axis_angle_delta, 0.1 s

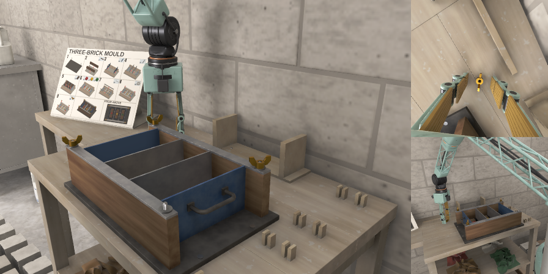R 881 248 26, 0 1 -100, 73 -69 -1, 62. Base. Camera 164 -611 448, 68 65 -35, 69 -73 -2

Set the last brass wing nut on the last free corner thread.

gripper: 2.2
base: 0.0 0.0 0.0
